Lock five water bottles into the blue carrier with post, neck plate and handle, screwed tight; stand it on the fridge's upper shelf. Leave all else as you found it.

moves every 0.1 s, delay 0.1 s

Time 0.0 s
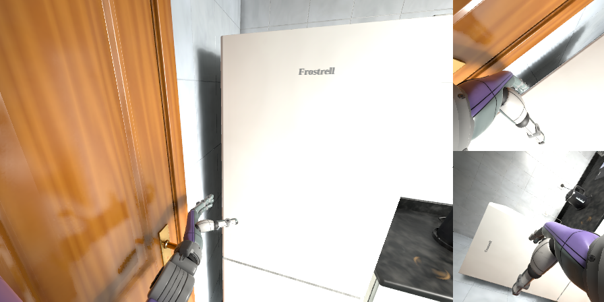C519 R590526283437494577576515564096t515488623i521606624m504606625r487607622e598601221 L497587364578496562562510422096t515512623i521394624m504394625r487393622e443621253 E526519

hold
B497498496
B491492484
B482485469
B473478455
B466473445
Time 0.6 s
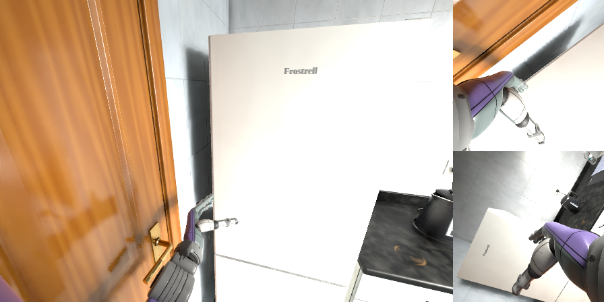C519 R590526283437494577576515564096t515488623i521606624m504606625r487607622e598601220 L497587364578496562562510422096t515512623i521394624m504394625r487393622e444620253 E526519

B463471439
B462471437
B463472440
B468475447
B475480458
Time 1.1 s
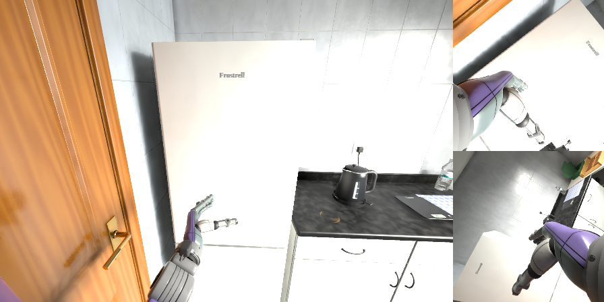C519 R590526283437494577576515564096t515488623i521606624m504606625r487607622e598601221 L497587364578496562562510422096t515512623i521394624m504394625r487393622e443621254 E526519

B484487473
B494495489
hold
hold
hold
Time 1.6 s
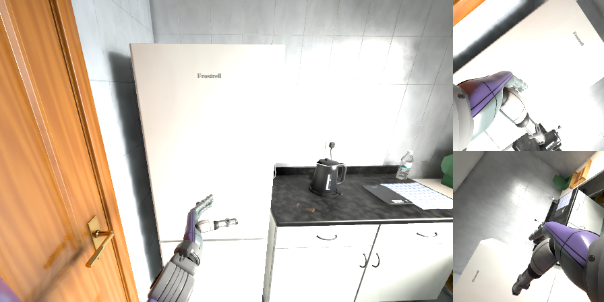C519 R590526283437494577576515564096t515488623i521606624m504606625r487607622e599601220 L497587364578496562562510422096t515512623i521394624m504394625r487393622e444621253 E526519

hold
hold
hold
hold
E496499
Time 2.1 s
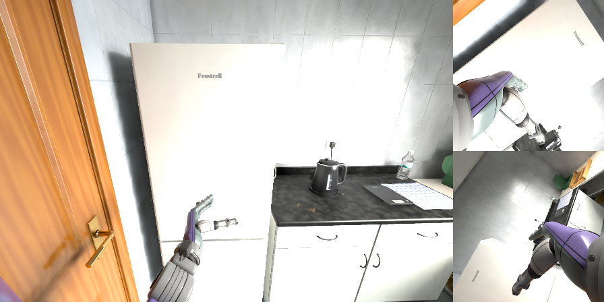C519 R590526283437494577576515564096t515488623i521606624m504606625r487607622e598601221 L497587364578496562562510422096t515512623i521394624m504394625r487393622e444621253 E526519

E484495
E473492
E474492
hold
hold
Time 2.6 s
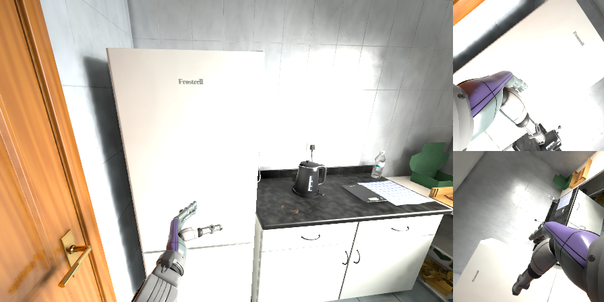C518 R584527291430494571569515570096t515488623i521606624m504606625r487607622e599601230 L484588363572496569569510428096t515512623i521394624m504394625r487393622e441621248 E521517

hold
hold
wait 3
Lt509495502i500496498m500499500
Lt540471500i501488494m500489498r500496499
Lt558440485i504472483m500473493r498485494
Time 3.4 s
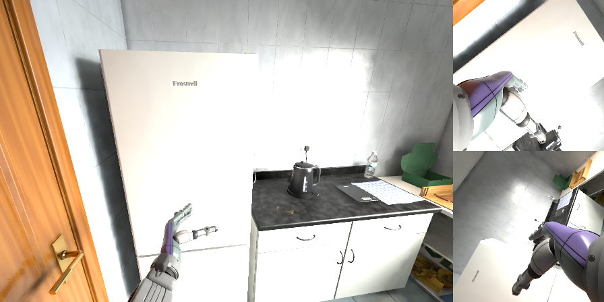C517 R583527293428494570568515571096t515488623i521606624m504606625r487607622e599601232 L482588362571496570570510430096t521509624i521394624m504393625r487393622e441621247 E520517

Lt547416465i505465474m500466486r497477489
Lt505413453i505472476m500471483r496474484
Lt482441465i502487487
Lt483474484i501495494m501491492
Lt490492496i500502501m501497498
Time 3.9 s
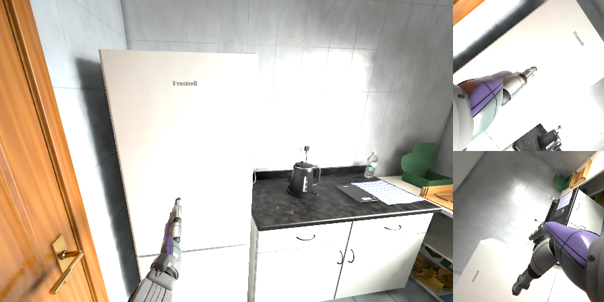C517 R583527293428494570568515571096t515488623i521606624m504606625r487607622e599601232 L482588362571496570570510430030t564402577i526360601m504353607r483363605e441621247 E520517

Lt498499500i499520510m500512508r500505503
Lt501502503i498543510m500538515r502524511
Lt501503503i497549502m500550509r503545508
Lt501503502i498535493m500546496r503547498
Lt502503502m500527493r502534491
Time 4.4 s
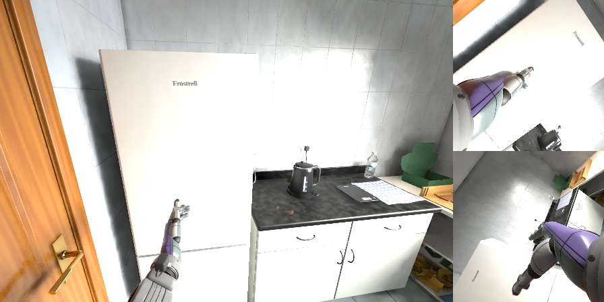C517 R583527293428494570568515571096t515488623i521606624m504606625r487607622e599601232 L482588362571496570570510430000t562401578i523409611m505396619r486398615e441621247 E520517

Li500505497
Lt503503501i500502498m500505498
hold
R505509508499501498500 L499490502500497502500
R511521519498502496500 L498477504501492505500e505500514
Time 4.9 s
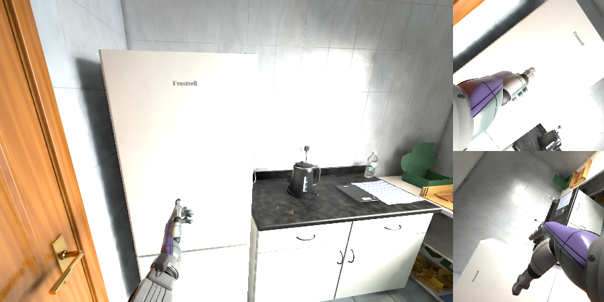C517 R584528294429495570569514571096t515488623i521606624m504606625r487607622e598602231 L482586363570497571571511431000t564404580i523419605m504416611r487422606e442621248 E520517

R516536528496504494500 L493461505501485507500e506499525
R519550534495506492500 L485445504501478507500e512497537
R518558533493506490500 L476440498500474505500e512493545
R516564529492506488500 L467440493499473502500e518490547
R512567523491505487500 L460445490496473499500e521486550
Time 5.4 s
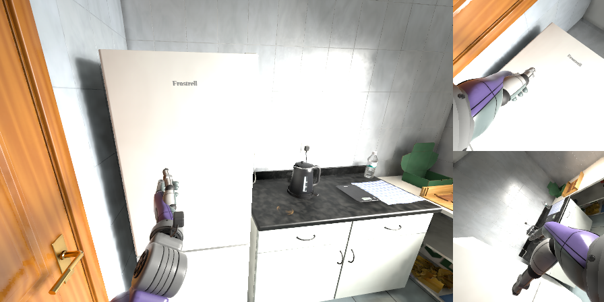C517 R592552309435511575576510564096t515488623i521606624m504606625r487607622e589610226 L472562364541502591589519459000t564404580i523419605m504416611r487422606e445620262 E520517

R509569518491504486500 L456452489492475496500e523479553
R506569512490503486500 L454463505487482497500e514471556
R503572508489502485500 L451470527483491499500e500462559
R499573503489500485500 L450481546484501502500e483463547
R495570498489499485500 L453491556488510503500e471470528
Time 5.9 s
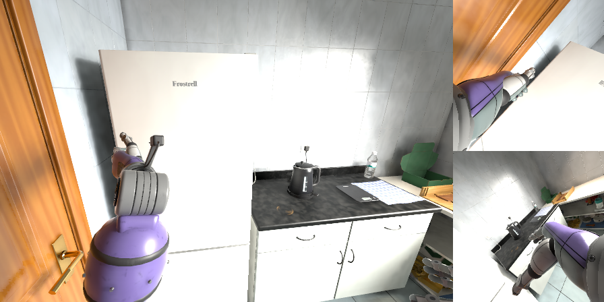C517 R596592317446541573580500560096t515488623i521606624m504606625r487607622e578617213 L446541369512521597598511486000t564404580i523419605m504416611r487422606e452606292 E520517

R493569493489498484500 L454496556495515501500e466478515
R491569489489497484500 L452498551501516497500e466484506
R488569485488496484500 L447500542507515492500e469489500
R485565481488494484500 L441495532513512488500e472491497
R482565477488492485500 L443495525515508487500
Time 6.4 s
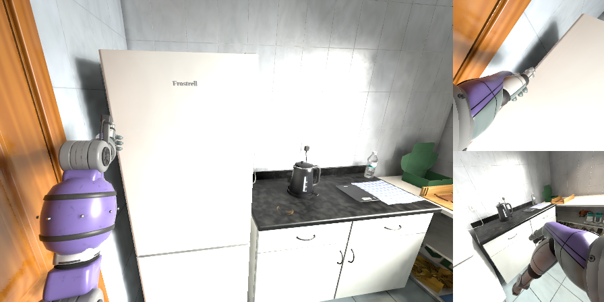C517 R592631311459570559574489566096t515488623i521606624m504606625r487607622e570619199 L420539395538521590591506460000t564404580i523419605m504416611r487422606e435594300 E520517

R481562473489491485500 L452495520514504488500
R478561469489490484500 L467496527509502491500
R476557467489490485500 L484499539504500496500
R478547470491490488500 L491501545
R483534476493492491500 L494502544
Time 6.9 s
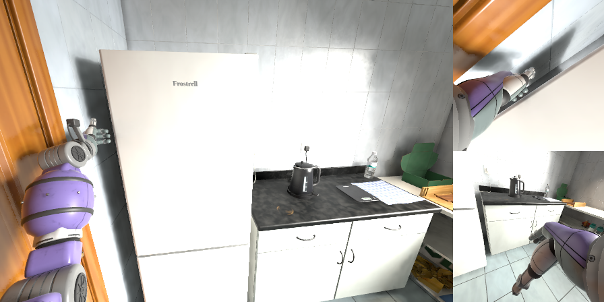C517 R580667292475590534555484582096t515488623i521606624m504606625r487607622e563616183 L401536414546500589589500454000t564404580i523419605m504416611r487422606e428582306 E520517

R490519486496495495500 L495501537
R496507495498498499500 L495501529
L496501522
L498502515
R500500500 L499502508
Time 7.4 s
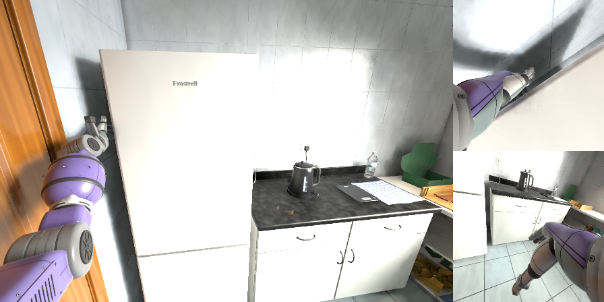C517 R577672288478593530551485585096t515488623i521606624m504606625r487607622e562615181 L399536429546500589589500454000t564404580i523419605m504416611r487422606e428567312 E520517

hold
hold
hold
L501500500
L503500500
L505500501
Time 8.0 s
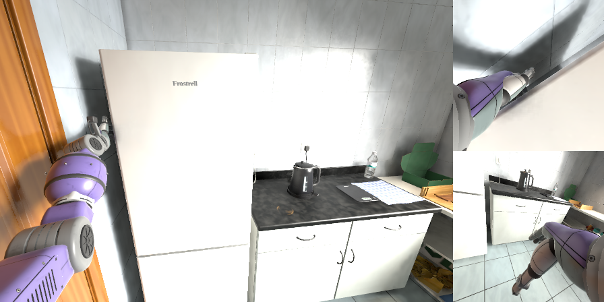C517 R577672288477593530551485585096t515488623i521606624m504606625r487607622e562615181 L399536429545500589589500455000t564404580i523419605m504416611r487422606e428567313 E520517

L506500501
L507500501
L507500502
L507500502m501503500
Lm501504500
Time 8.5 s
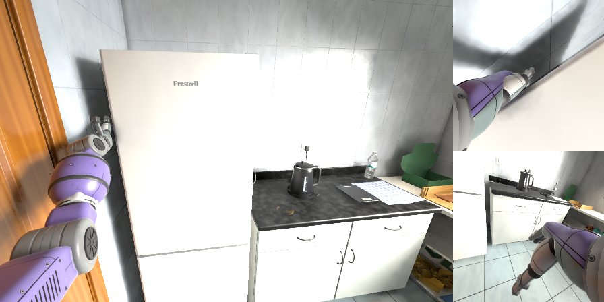C517 R578672288478593530551485585096t515488623i521606624m504606625r487607622e563615181 L401536429544500590590500456000t564404580i523419605m504413611r487421606e430568313 E520517

L507500501m501505500
L508500498m501506500
L509500495m500507500r499501500
L509500492m500509499
L509500489i500502499m500511498
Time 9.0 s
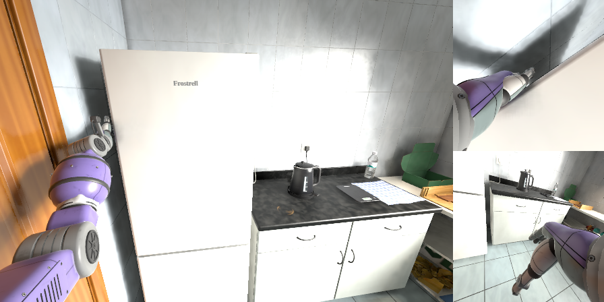C517 R578672288478593530551485585096t515488623i521606624m504606625r487607622e563615181 L402536428544500590590500456000t564404580i523418606m505410612r487419607e431570312 E520517

L510500488m500512498r500505498
L510499489i500504499r501507498
L510499489500500499500i500506498m500509498r501509498
L510499487500499499500i500507498m500510498
L511499486r501510497
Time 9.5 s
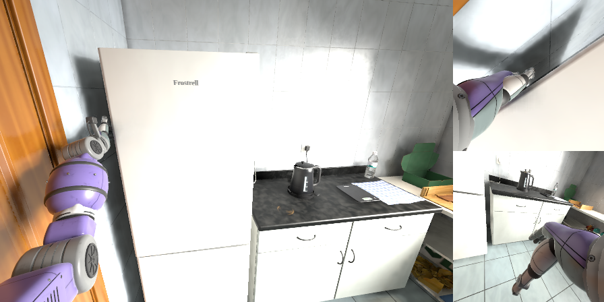C517 R578672287478593530551485585096t515488623i521606624m504606625r487607622e563615180 L403536423544500590590500456000t564404580i523416606m505413612r486416606e431576310 E520517

L511499486499499499500i500506498m500509498r501510498
L512499486500499500500
L513500485500499500500i500503500m500504499
L515499481500498499500i500502501m500502499
L516499476500498499500i500501501m500501499r500506501
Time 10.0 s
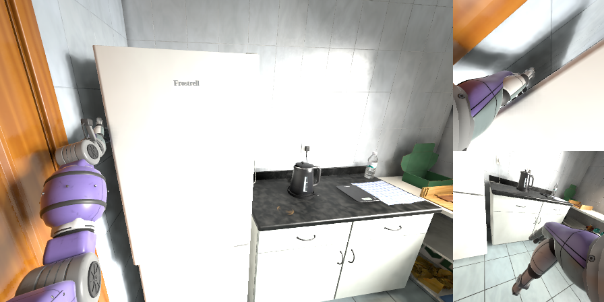C517 R578672288478593530551485585096t515488623i521606624m504606625r487607622e563615181 L403536414541500591591500459000t564404580i523422603m505420610r487423604e433583307 E520517

L518499470500498500500m499500499r500505501
L520499465500497500500i499500501r500505501
L523499460500497500500m499500500r501505501
L525500457500497500500i500500501m500499500r501505501
L526500457501496499500i500500501
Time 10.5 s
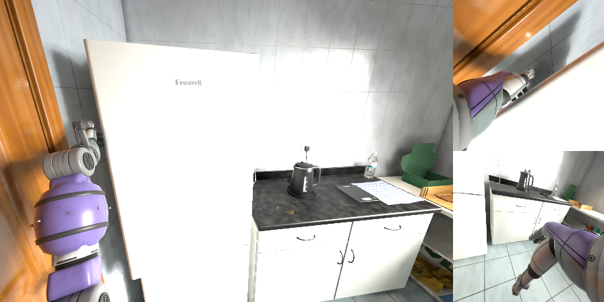C517 R578672288478593530551485585096t515488623i521606624m504606625r487607622e563615181 L410536393533501595595500467000t564404580i523421604m504419610r486422605e441598299 E520517

L526499459501496499500i500499501m501499500r501505501
L525499463500497500500
L522499469500498500500m500498501
L518499477500499499500
L514499485500499500500r501503500
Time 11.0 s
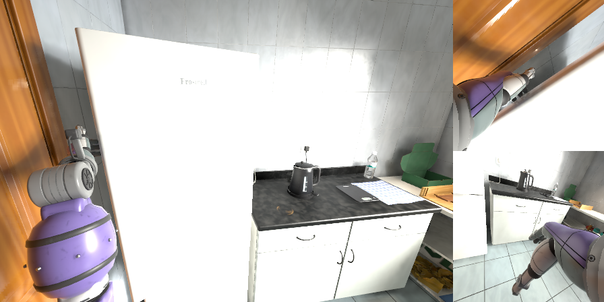C517 R577672288477593530551485585096t515488623i521606624m504606625r487607622e563615181 L419536373525500597597500475000t564404580i523420605m505417611r487424606e450605293 E520517

L509500494
Lr500501500
hold
L503500502r500501500
L498500500500502500500r500501500
L488501500500508499500r499500500
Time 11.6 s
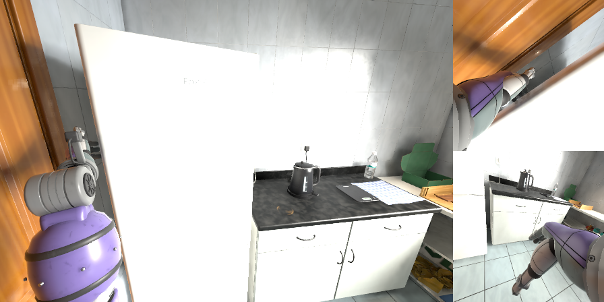C517 R577672288477593530551485585096t515488623i521606624m504606625r487607622e562615181 L422536369524501597597500476000t564404580i523420605m505416611r487424606e451606292 E520517

L480500504501515499500r500499500
L479500517501519500500r500498500
L485500526500521500500r500498500
L502500523500522500500
L518499511500522500500
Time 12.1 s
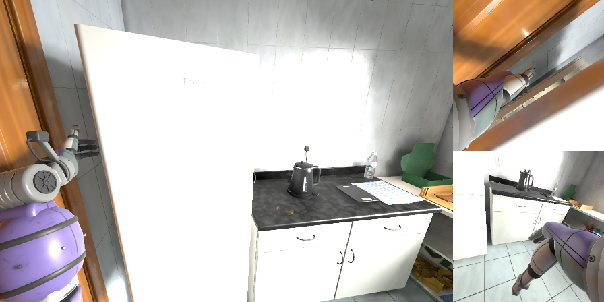C517 R577672288477593530551485585096t515488623i521606624m504606625r487607622e563615181 L415536377553500585585500447000t564404580i523420605m505416611r487422606e434601292 E520517

L528499496500523500500
L530500482500521500500
L528501472500519500500
L528500466500518500500
L533500464500519500500i500500499
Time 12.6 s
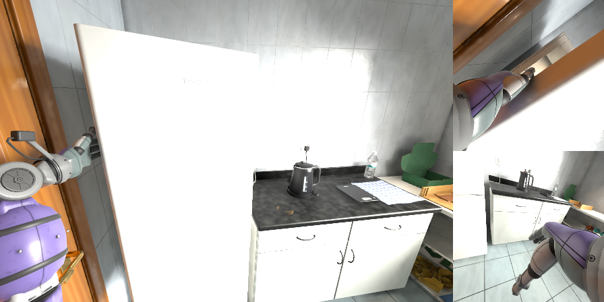C517 R577672288477593530551485585096t515488623i521606624m504606625r487607622e563615181 L428536371579499562562500421000t564404579i523419606m505416611r487420606e430601290 E520517

L536500466500520500500
L541500471500523501500
L545500477500525501500
L550500482500527500500
L554500487500526500500
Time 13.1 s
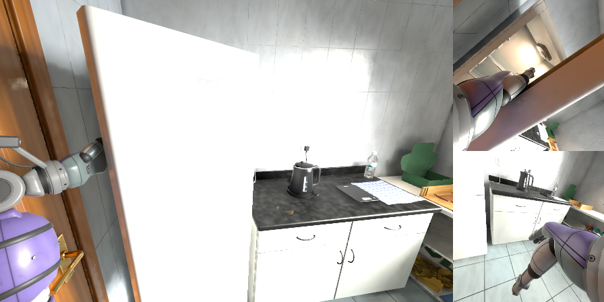C517 R577672288477593530551485585096t515488623i521606624m504606625r487607622e562615181 L449536353596500527527500404000t564404580i523419605m505416611r487421606e431604288 E520517

L557500491500523500500e519498512
L558500495500519500500e524498513
L557500498500515500500e525498511
L555500498500512500500e525499509
L554499497500508500500e526500506
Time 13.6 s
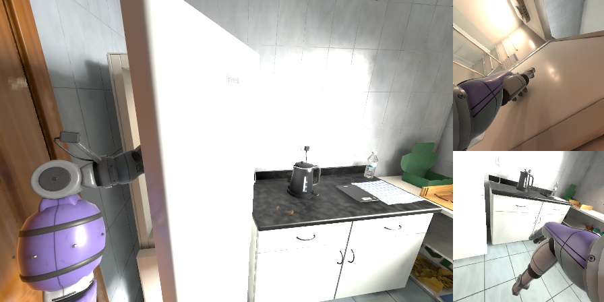C517 R577672288478593530551485585096t515488623i521606624m504606625r487607622e562615181 L483536347599500485485500401000t564404580i523419605m505416611r487422606e444603295 E520517

L551500497500505500500e526502503
L549499495
L549500494500501500500
L547499494e515501500
L545500496e506500501
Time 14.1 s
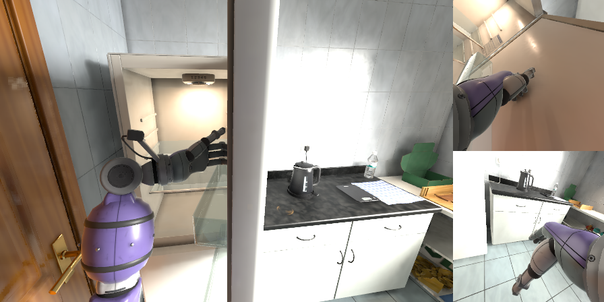C517 R577672288478593530551485585096t515488623i521606624m504606625r487607622e562615181 L508536345597500478478500403000t564404580i523419605m505416611r487422606e455603296 E520517

L542500497e502498502
L539500498e504497503
L535500499500498500500e503496504
L532501501500497500500e505496504
L529500501500497500500e506495505
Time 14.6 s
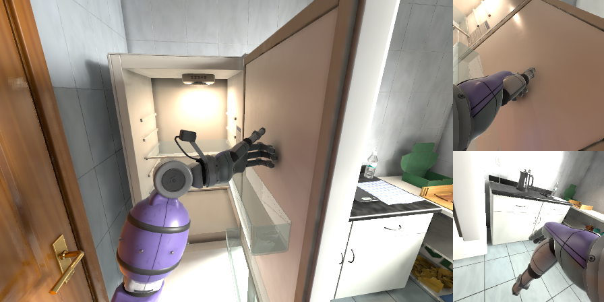C517 R577672288477593530551485585096t515488623i521606624m504606625r487607622e562615181 L531536344598500479479500402000t564404580i523419605m504416611r487422606e457602297 E520517

L527500502e507495505
L525500503500498500500e510495505
L524500503500497500500e508495505
L523500503e504493506
L521500503500498500500e502492507
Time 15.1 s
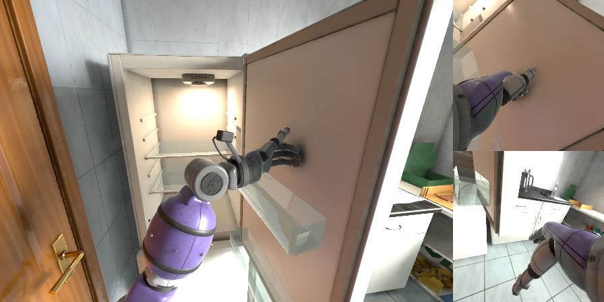C517 R577672288477593530551485585096t515488623i521606624m504606625r487607622e562615181 L547536345599500483483501401000t564404580i523419605m504416611r487422606e462598301 E520517

L519500504500498500500e503492507
L517501504499498500500e506495505
L515499503500498499500e504494505
L513500502500498500500e501493505
Le500495503
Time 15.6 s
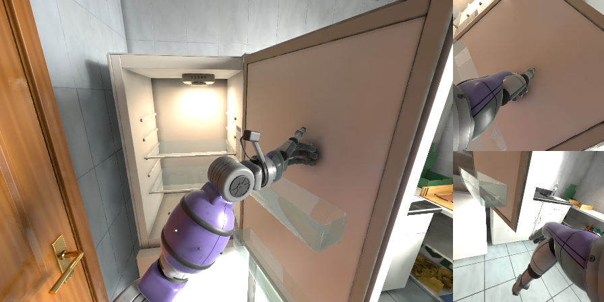C517 R577672288477593530551485585096t515488623i521606624m504606625r487607622e562615181 L556536347599499486486501401000t564404580i523419605m504416611r487422606e463595304 E520517

hold
hold
hold
L489507502500499502500
L477516503501497504500
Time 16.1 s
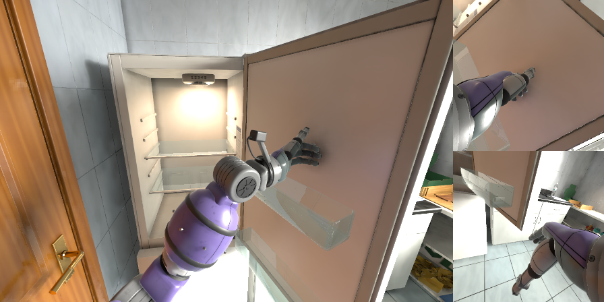C517 R577672288477593530551485585096t515488623i521606624m504606625r487607622e562615181 L557536348599500487487500401000t564404580i523419605m504416611r487422606e463593305 E520517

L464524504501496506500
L456530504501495508500
L451537504501495510500
L451542502502494511500e445508479
L454547499502493513500
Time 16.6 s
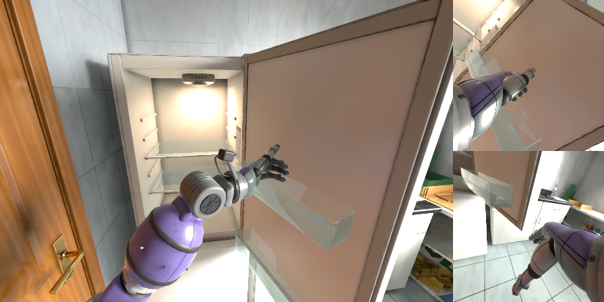C517 R577672288477593530551485585096t515488623i521606624m504606625r487607622e562615181 L537551350599513496496501400000t564404580i523419605m504416611r487422606e444599299 E520517

L458551496502492514500
L466554491502491515500
L473559487502491516500
L481561484502491517500
L487562481502490517500
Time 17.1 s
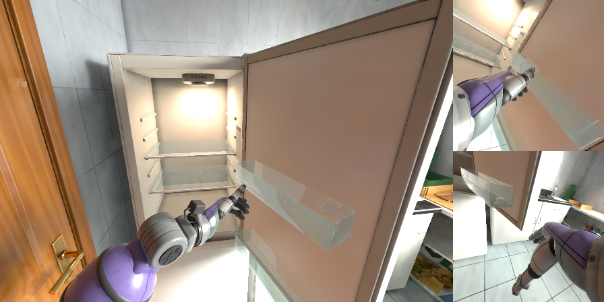C517 R577672288477593530551485585096t515488623i521606624m504606625r487607622e562615181 L515583346590541514512506401000t564404580i523419605m504416611r487422606e421606276 E520517

L494563478502490517500e505520460
L499564476502489518500e513521458
L502563475502489518500e519521456
L502560476502490516500e521518457
L502557478502491515500e521514460
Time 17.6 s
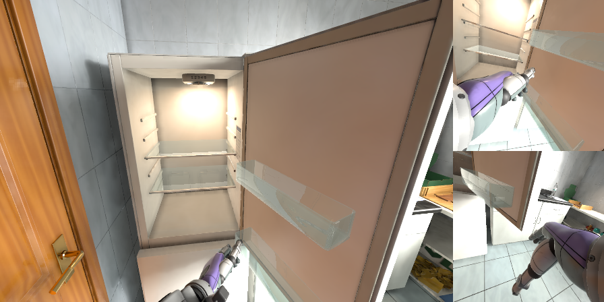C517 R577672288477593530551485585096t515488623i521606624m504606625r487607622e563615181 L512615336571564530527515405000t564404580i523419605m504416611r487422606e425615258 E520517

L502548481502492514500
L502534487501494510500
L501526491500496507500
L500513496
hold
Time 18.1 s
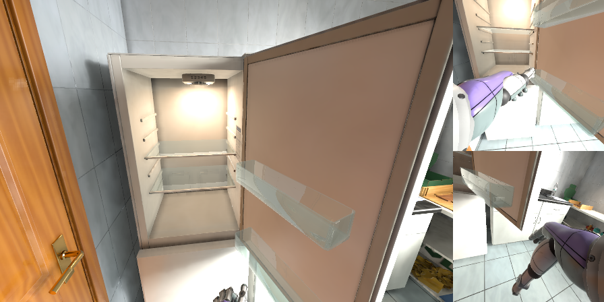C517 R577672288477593530551485585096t515488623i521606624m504606625r487607622e562615181 L512639327550577540534524409000t564404580i523419605m504416611r487422606e435620241 E520517

hold
L500499500
E498501
E482506
E455513
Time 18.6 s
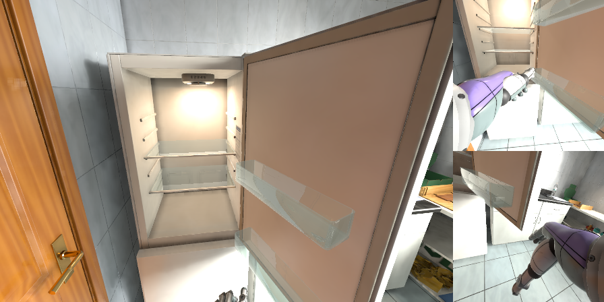C518 R576672289477593529549485586096t515488623i521606624m504606625r487607622e563615182 L510639327549577541536524410000t564404580i523419605m504416611r487422606e435620240 E519518

E431520
E425521
E442516
hold
hold
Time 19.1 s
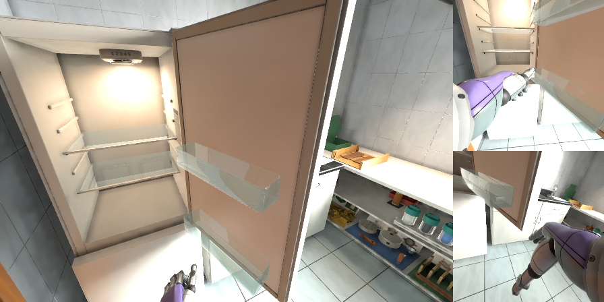C523 R553670309469593521520485597096t515488623i521606624m504606625r487607622e574613203 L478637324534577554562524426000t564404580i523419605m504416611r487422606e434618218 E501523

hold
hold
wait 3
B499498496
B496494488
B491488478
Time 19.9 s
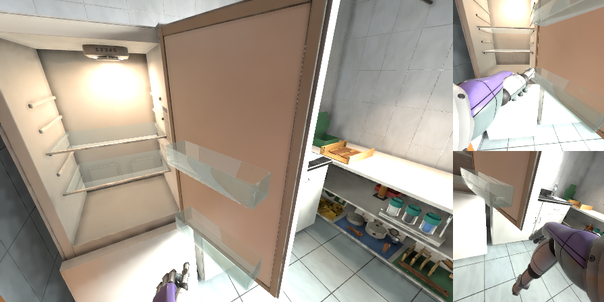C523 R552670310469593520519485597096t515488623i521606624m504606625r487607622e575613204 L477637324534577554563524427000t564404580i523419605m504416611r487422606e435618217 E500523

B487482467
B484477457
B481474450
B478471444
B476468439
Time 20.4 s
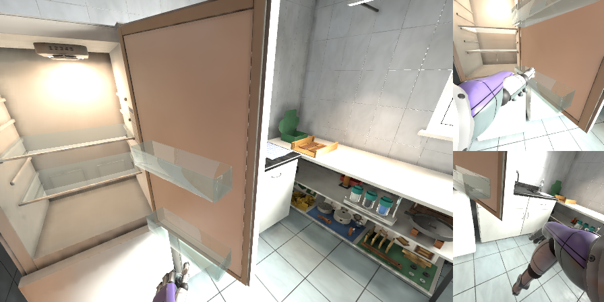C523 R552670310469593520519485597096t515488623i521606624m504606625r487607622e575613204 L477637324534577554563524427000t564404580i523419605m504416611r487422606e435618217 E500523

L500500499 B474466434
B474466435
B475467435
B476468437
L499500500500500500500 B477469439
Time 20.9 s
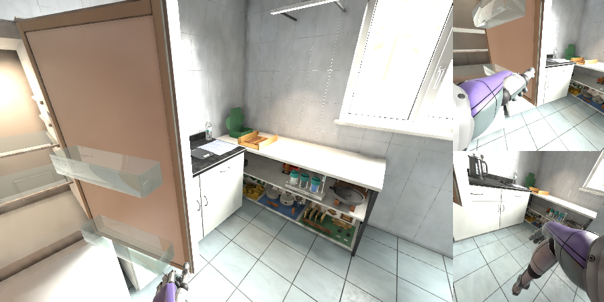C523 R552670310468593520519485597096t515488623i521606624m504606625r487607622e576613201 L477637324533577554563524427000t564404580i523419605m504416611r487422606e436618217 E500523

B479472446
B482476455
B486481463
B489486471
B494491482
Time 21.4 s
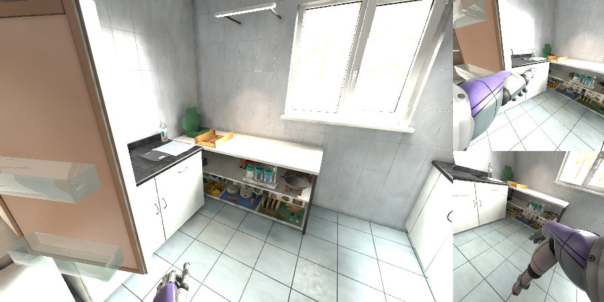C523 R552670310468593520519485597096t515488623i521606624m504606625r487607622e575613203 L477637324533577555563525427000t564404580i523419605m504416611r487422606e435618217 E500523

B498496492
B500499497
B501500494
L499500500 B502499487
B503498481
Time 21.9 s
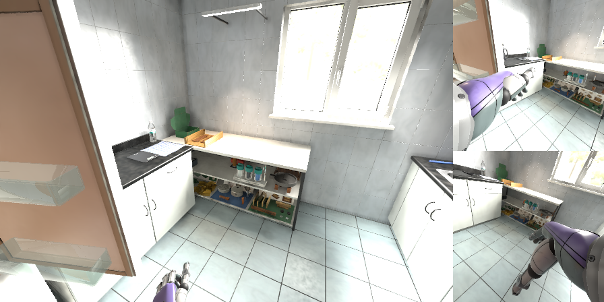C523 R552670310469593520519485597096t515488623i521606624m504606625r487607622e575613204 L477637324533577554563524427000t564404580i523419605m504416611r487422606e435618217 E500523

B503497476
B504497471
B505496465
B505496461
B506495456
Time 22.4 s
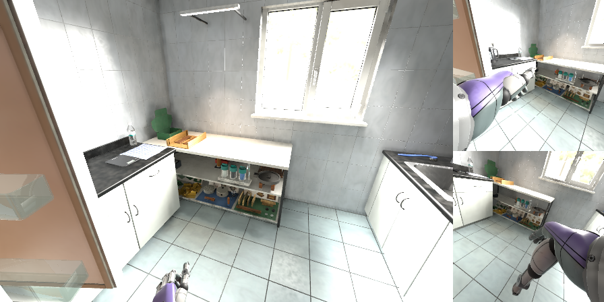C523 R552670310469593520519485597096t515488623i521606624m504606625r487607622e575613203 L477637324533577554563524427000t564404580i523419605m504416611r487422606e435618218 E500523

B507495451
B507495447
B508494442
B508494439
B509493435
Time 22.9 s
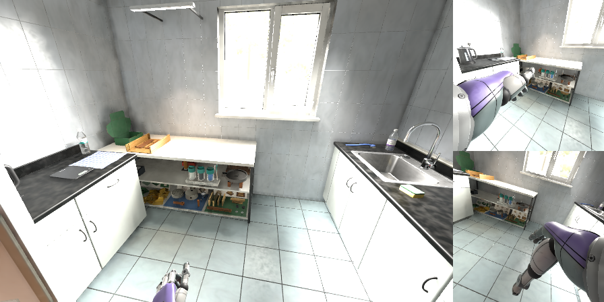C523 R552670310469593520519485597096t515488623i521606624m504606625r487607622e575613203 L477637324533577554563524427000t564404580i523419605m504416611r487422606e435618219 E500523

B509493431
B510493428
B510492425
B510492424
B511492420
